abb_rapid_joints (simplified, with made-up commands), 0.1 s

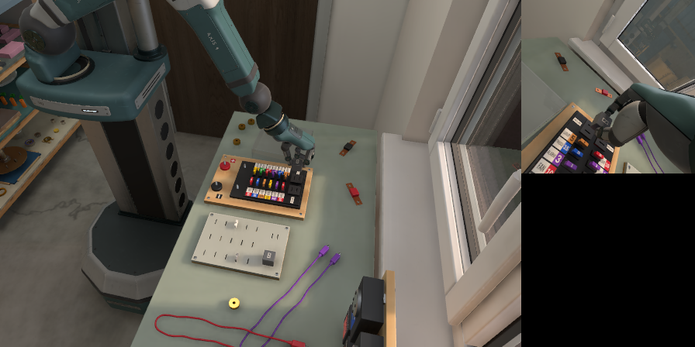R joints -90 52 101 -10 0, 43 598 800, 0 0 -100, 0 100 0, 12, tips 15 27 124, 16 63 125, 6 45 63. Torso joints 645. Base. Camera 769 659 1533, -66 -15 -73, -22 98 -1
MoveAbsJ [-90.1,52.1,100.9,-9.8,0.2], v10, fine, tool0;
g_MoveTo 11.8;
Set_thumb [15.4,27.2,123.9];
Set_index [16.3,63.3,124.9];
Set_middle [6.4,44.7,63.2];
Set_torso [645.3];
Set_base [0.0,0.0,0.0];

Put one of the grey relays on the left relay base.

MoveAbsJ [-90.0,54.0,99.8,-10.2,0.9], v80, fine, tool0;
g_MoveTo 0.0;
Set_thumb [20.6,61.3,109.9];
Set_index [21.3,31.3,109.9];
Set_middle [6.4,44.8,63.1];
Set_base [0.1,0.0,0.0];
